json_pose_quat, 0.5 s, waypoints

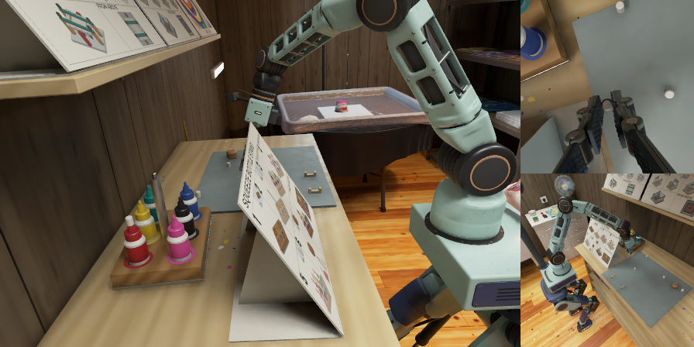R 509 -254 979, 32 10 -94, -4 -99 -11, 14. Base. Camera 432 651 1342, 4 -92 -40, -100 -1 -7
{"arm": {"position": [0.509, -0.254, 0.979], "rotation": [0.054, -0.985, 0.027, -0.160], "gripper": 0.014}, "base": [0.000, 0.000, 0.000]}

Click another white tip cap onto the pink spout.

{"arm": {"position": [0.559, -0.184, 1.039], "rotation": [0.060, -0.981, 0.117, -0.143], "gripper": 0.010}}
